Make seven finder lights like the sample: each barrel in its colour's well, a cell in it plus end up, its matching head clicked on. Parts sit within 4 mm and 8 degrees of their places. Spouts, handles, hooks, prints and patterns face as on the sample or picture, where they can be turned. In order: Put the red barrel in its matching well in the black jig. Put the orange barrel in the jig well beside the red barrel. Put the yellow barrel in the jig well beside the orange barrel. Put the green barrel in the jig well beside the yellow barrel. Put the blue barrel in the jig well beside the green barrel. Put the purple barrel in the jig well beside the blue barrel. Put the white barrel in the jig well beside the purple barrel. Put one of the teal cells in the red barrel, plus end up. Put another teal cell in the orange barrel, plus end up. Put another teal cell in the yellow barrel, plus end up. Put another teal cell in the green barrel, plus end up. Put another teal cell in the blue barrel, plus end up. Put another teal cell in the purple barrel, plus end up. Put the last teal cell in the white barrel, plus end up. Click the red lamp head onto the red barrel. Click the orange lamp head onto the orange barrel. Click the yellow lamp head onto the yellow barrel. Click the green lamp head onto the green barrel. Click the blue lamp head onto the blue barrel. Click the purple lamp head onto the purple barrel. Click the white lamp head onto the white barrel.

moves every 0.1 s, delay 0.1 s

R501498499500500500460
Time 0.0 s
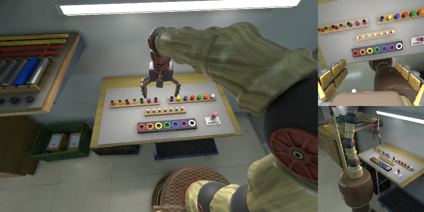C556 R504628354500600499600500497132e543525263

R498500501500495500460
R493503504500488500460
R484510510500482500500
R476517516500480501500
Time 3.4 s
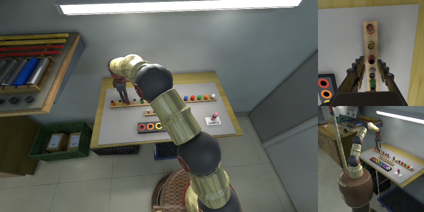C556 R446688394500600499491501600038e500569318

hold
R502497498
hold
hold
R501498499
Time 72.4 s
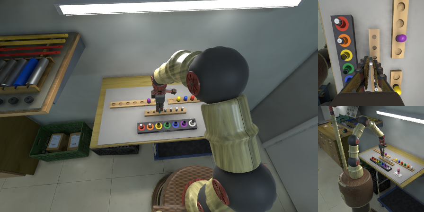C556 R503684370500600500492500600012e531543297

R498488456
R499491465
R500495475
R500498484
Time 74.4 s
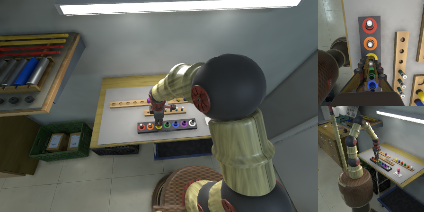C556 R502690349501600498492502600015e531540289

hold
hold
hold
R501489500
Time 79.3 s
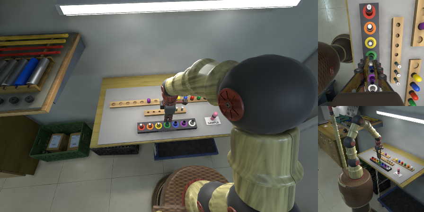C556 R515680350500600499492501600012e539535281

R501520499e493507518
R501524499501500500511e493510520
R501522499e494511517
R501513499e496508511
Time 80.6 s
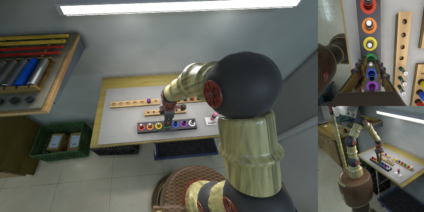C556 R515691350500600499492501600023e536539289

R507482519
R511491535
R513500546
R513503548
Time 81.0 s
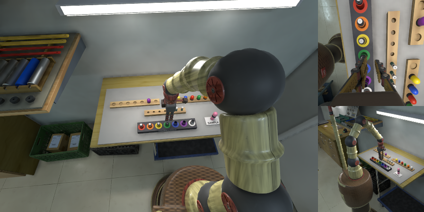C556 R518686360500600499492501600023e537539291

R512503540
R511501532
R508499521
R505499514
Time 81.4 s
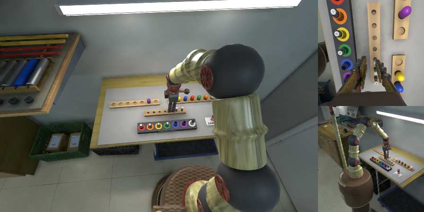C556 R522688374500600498492502600026e538544301

R502499506
hold
hold
hold
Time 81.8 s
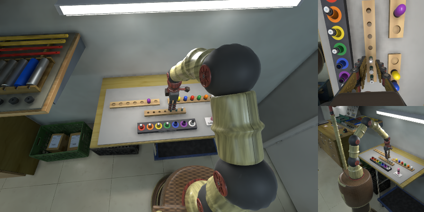C556 R523688378500600499492501600026e538546304

R502506499
R502513499500500500474
R501513499
R501506500
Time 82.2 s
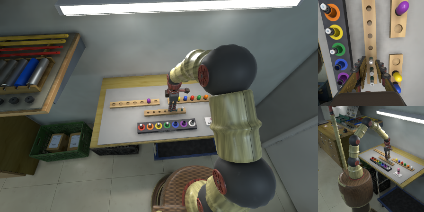C556 R523692378501600499492501600026e538547306

hold
hold
hold
hold
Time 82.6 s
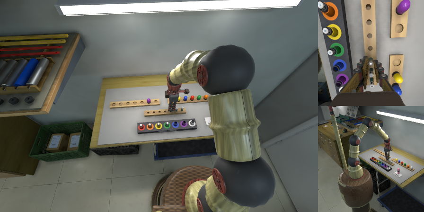C556 R523693378501600499492501600013e538548306

hold
hold
hold
R501488498
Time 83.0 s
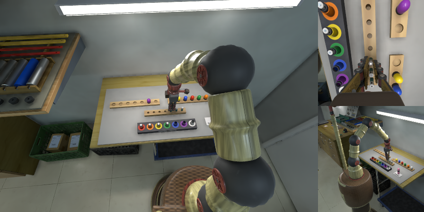C556 R523693378501600499492501600012e538548307

R501479496
R504472483
R508474466
R511477455
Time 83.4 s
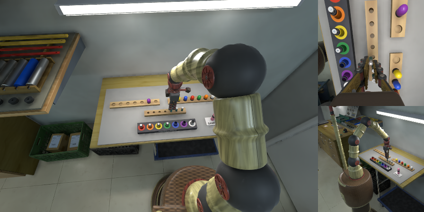C556 R524685374501600499492501600011e539544301

R512482452
R511487457
R509491465
R507496476
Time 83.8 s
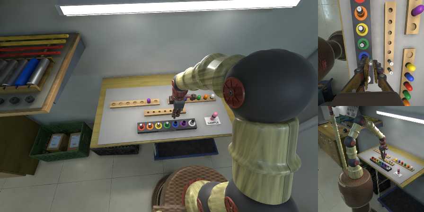C556 R528679357500600500492500600011e542536286

R505499484
R503500492
hold
hold
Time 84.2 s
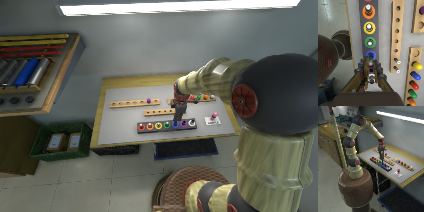C556 R529679352501600499492501600011e544534280

R501500499
R501502498
R501507498
R501512499
R501520499
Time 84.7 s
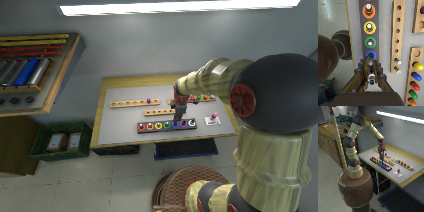C556 R529680352501600499492501600011e543535281

R501524499500500500512
R501521499
R501514499
hold
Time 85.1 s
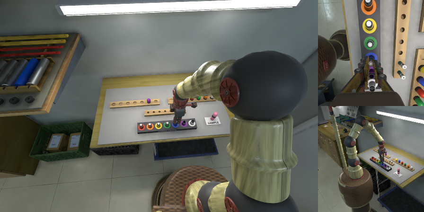C556 R529689351501600499492502600011e542538288

R501501498
hold
hold
hold
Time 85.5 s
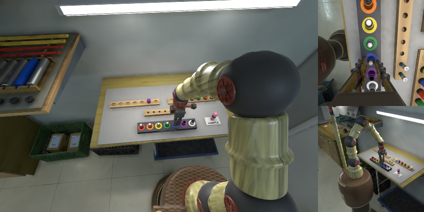C556 R529691351501600499492501600023e542539289

hold
hold
R501489500
R502482503
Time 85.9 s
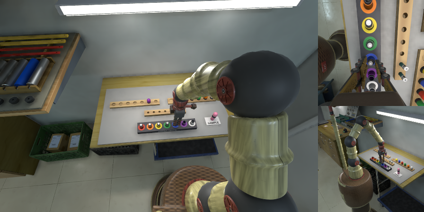C556 R529691351501600499492501600023e542539289

R504482518
R506491534
R507499546
R506503547
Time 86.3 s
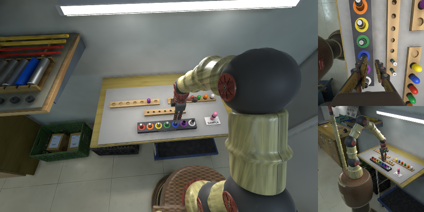C556 R531686362501600499492501600023e542539291

R506503540
R505501531
R504500520
R503499513
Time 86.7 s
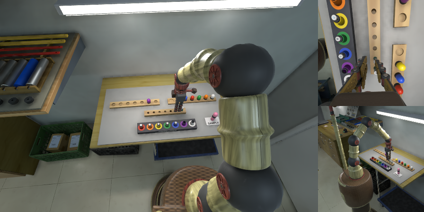C556 R532688374501600498492502600023e543544301

R502499506
hold
hold
hold
R501506499
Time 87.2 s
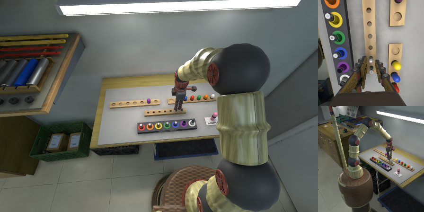C556 R533688379501600499492501600023e543546304

R501513499501500501477
R501513499
R501506499
hold
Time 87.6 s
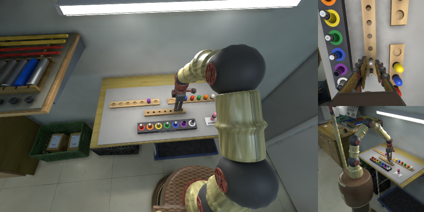C556 R533693379500600499492501600023e543547306

hold
hold
hold
hold
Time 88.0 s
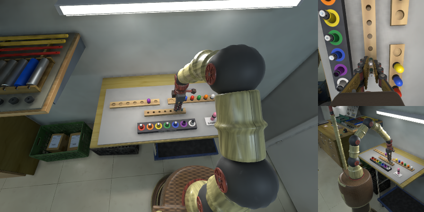C556 R533693379500600500492500600013e543548306

hold
hold
R501488499
R502478496
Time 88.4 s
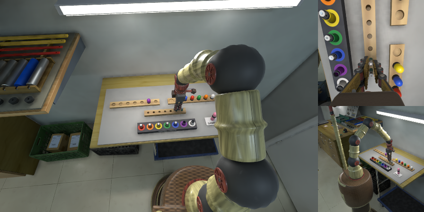C556 R533693379500600500492500600012e543548306

R508472483
R514474466
R518477455
R518482453499500499500
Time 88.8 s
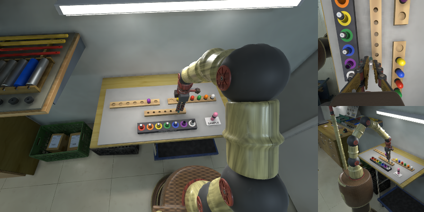C556 R535684372500600500492500600011e545541296

R517488458
R514492466
R510496476
R507499484
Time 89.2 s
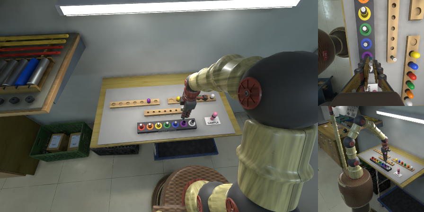C556 R542678356500600500492500600011e547535283

R504499492
hold
hold
hold
R501500499
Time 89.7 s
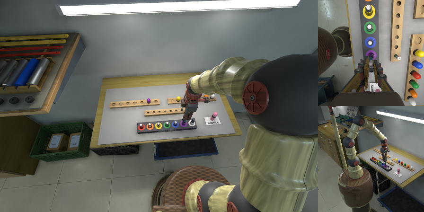C556 R543679353501600499492501600011e548534280

R501502499
R500507499
R500513499
R501520499
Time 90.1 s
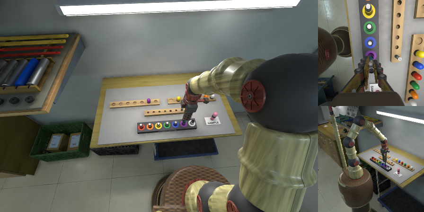C556 R543680353501600499492501600011e548535281

R501524499500500501511
R501521498
R501514499
R501506498
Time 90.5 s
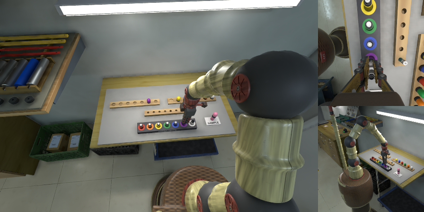C556 R543689353500600499492501600011e547538288

hold
hold
hold
hold
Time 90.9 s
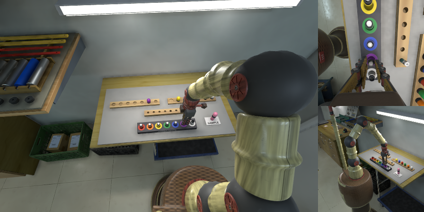C556 R543691352500600499492501600023e547539289

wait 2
R501490501
R501483505500500500503
R501482520
R501489535
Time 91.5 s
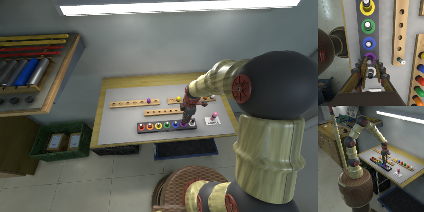C556 R543687354500600499492501600023e547538287

R501496546
R500500546
R500502539
R501501530
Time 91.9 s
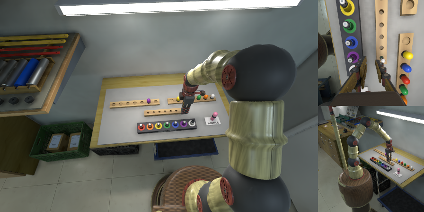C556 R543686372500600498492502600026e547542297

R501502519
R501502511
hold
R501499501
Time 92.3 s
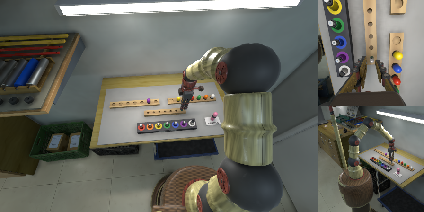C556 R543688379500600498492502600026e547545304

R501499499501500500500
hold
hold
R501506499
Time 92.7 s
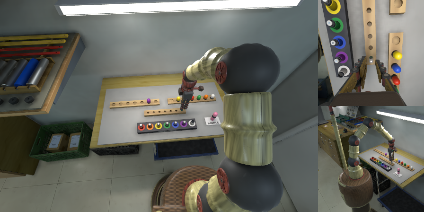C556 R543688380500600499492501600026e547546304

R501513499500500500474
R501513499
R501506499
R501501499
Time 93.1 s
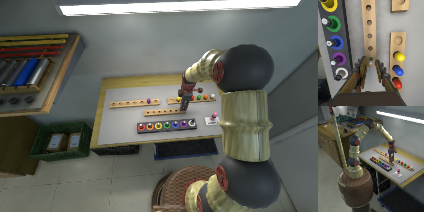C556 R543693380500600499492501600025e547548306

hold
hold
hold
hold
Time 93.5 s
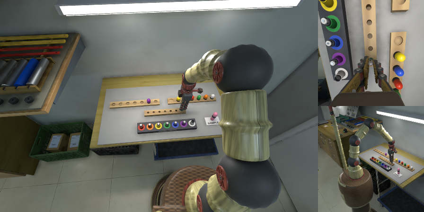C556 R543693380500600499492501600012e547548307

hold
R501487499
R502477496
R509470484
